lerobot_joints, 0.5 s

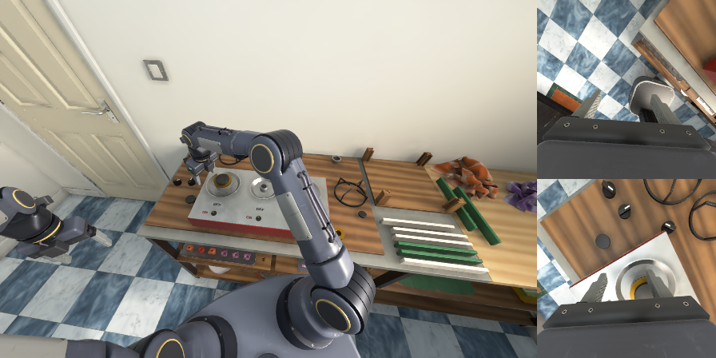R joints -27 60 1 55 -18 64 -5, 605 67 990, 16 12 -98, 63 -78 0, 70. L joints 2 11 -24 100 -15 62 -9, 384 410 1023, 0 -1 -100, 18 -98 0, 88. Torso joints 534. Base. Head -18 49. Camera 47 -23 1545, 62 -21 -75, -32 -95 0
{"right_j1.pos": -27.5, "right_j2.pos": 60.0, "right_j3.pos": 0.9, "right_j4.pos": 55.4, "right_j5.pos": -18.2, "right_j6.pos": 63.6, "right_j7.pos": -4.5, "right_grip.pos": 64, "left_j1.pos": 2.4, "left_j2.pos": 10.8, "left_j3.pos": -24.4, "left_j4.pos": 100.2, "left_j5.pos": -15.1, "left_j6.pos": 61.8, "left_j7.pos": -9.3, "left_grip.pos": 80, "t1.pos": 533.7, "forward.pos": 0.0, "left.pos": 0.0, "turn_left.pos": 0.0, "pan.pos": -18.4, "tilt.pos": 48.8}

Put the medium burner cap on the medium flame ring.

{"right_j1.pos": -30.9, "right_j2.pos": 78.5, "right_j3.pos": 2.4, "right_j4.pos": 34.8, "right_j5.pos": -18.5, "right_j6.pos": 66.4, "right_j7.pos": -7.7, "right_grip.pos": 64, "left_j1.pos": 2.3, "left_j2.pos": 10.8, "left_j3.pos": -24.4, "left_j4.pos": 100.3, "left_j5.pos": -15.1, "left_j6.pos": 61.8, "left_j7.pos": -9.3, "left_grip.pos": 80, "t1.pos": 533.7, "forward.pos": -0.1, "left.pos": 0.1, "turn_left.pos": 0.0, "pan.pos": -18.3, "tilt.pos": 48.8}
